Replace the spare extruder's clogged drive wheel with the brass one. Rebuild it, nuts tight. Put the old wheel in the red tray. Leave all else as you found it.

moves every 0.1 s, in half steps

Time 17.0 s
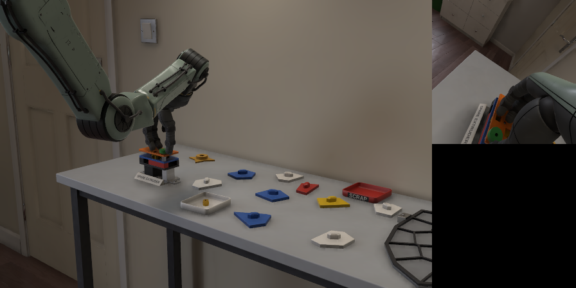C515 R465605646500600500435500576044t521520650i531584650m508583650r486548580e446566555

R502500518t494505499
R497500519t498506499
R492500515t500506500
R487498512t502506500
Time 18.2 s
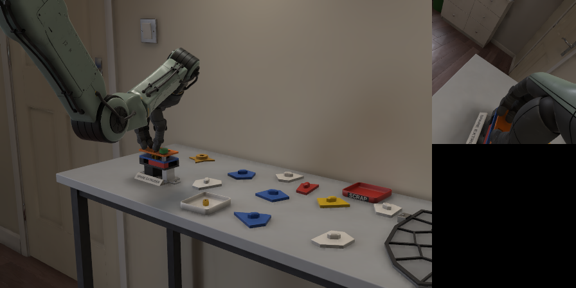C515 R459604647500600500434500575026t525538647i531584650m508583650r486548580e443566555

R513502482t502488502
R519502488t498487502
R522502493t495488502
R523500499t492489501
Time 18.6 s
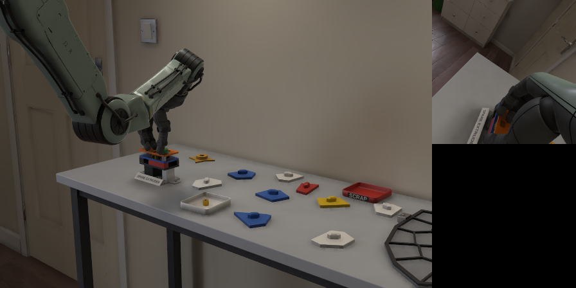C515 R463605645500600500435500576038t529527649i531584650m508583650r486548580e444567553

R522500509t490492501
R518500513t490497500
R509500516t492502500
R502500518t495505499
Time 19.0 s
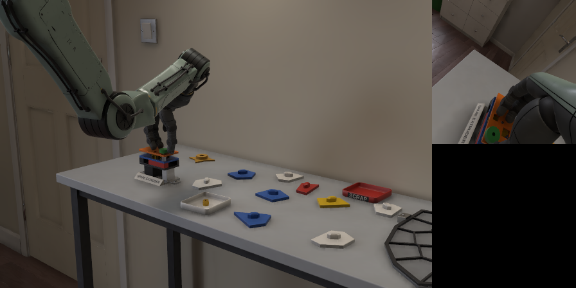C515 R466605648500600500435500576044t517521649i531584650m508583650r486548580e446565556

R495500517t498506499
R492500515t500507499
R487500512t502508499
R481500507t504508500
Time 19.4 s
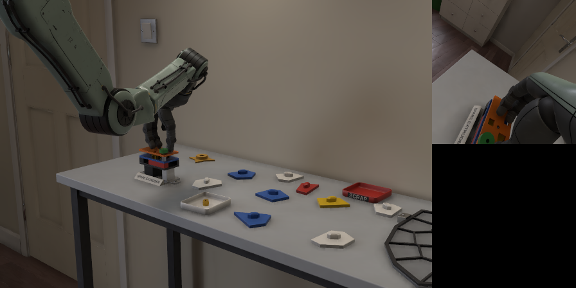C515 R464605651500600500435501576040t513524648i531584650m508583650r486548580e446563558

R479498500t506508500
R480500493t507507500
R482502487t508503500
R485502481t511501500
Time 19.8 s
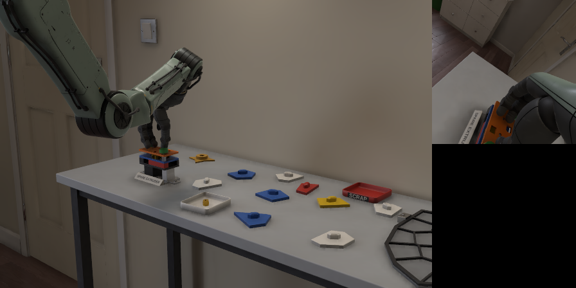C515 R461604651501600500434500575029t512536647i531584650m508583650r486548580e444565557

R489502477t513498501
R497502473t512493502
R507502477t507490502
R513502479t503488502
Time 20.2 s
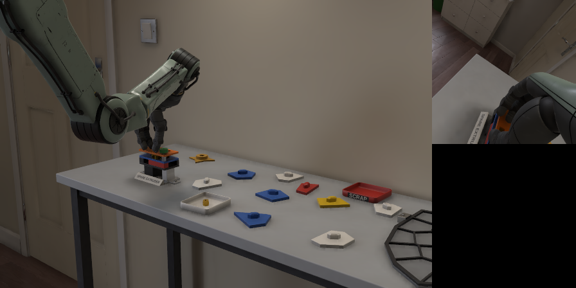C515 R460604646500600500434500575028t528536647i531584650m508583650r486548580e443567554

R504502474t499487502
R494502471t495488502
R507500477t494496500
R529500488t494502500
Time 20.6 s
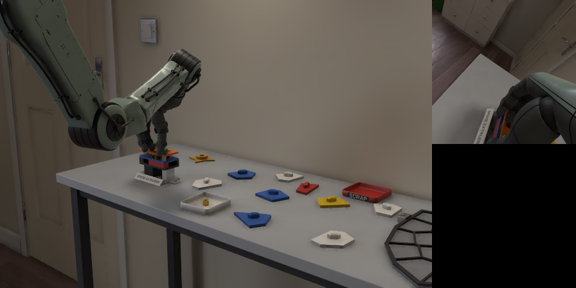C515 R462604641500600500435500576040t523525649i531584650m508583650r486548580e442569550

R540500501
R537500509t498503500
R522500509
R506500503
